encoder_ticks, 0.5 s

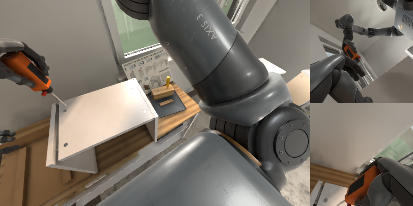R joints 127 21 -91 66 -89 95 -88, 531 133 1302, 3 -5 -100, 89 -45 4, 35, tips 9 19 122, 26 69 125, 6 73 126, -14 61 121. L joints 42 79 -79 67 15 98 52, 492 335 1116, 3 -86 -51, -1 51 -86, 49, tips 17 -14 123, 27 -80 125, 6 -80 124, -13 -40 67. Torso joints 768. Base. Head -33 54. Camera 113 -39 1519, 50 -32 -80, -54 -84 0
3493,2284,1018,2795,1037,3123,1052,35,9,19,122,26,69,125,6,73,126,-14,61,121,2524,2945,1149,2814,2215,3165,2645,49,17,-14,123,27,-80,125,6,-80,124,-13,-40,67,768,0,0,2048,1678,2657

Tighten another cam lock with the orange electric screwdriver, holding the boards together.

3474,2222,1012,2719,1020,3090,1025,20,15,52,113,24,47,117,6,58,121,-13,61,121,2523,2946,1149,2815,2215,3166,2644,50,17,-14,123,26,-80,125,6,-79,124,-13,-40,67,769,0,0,2048,1678,2657
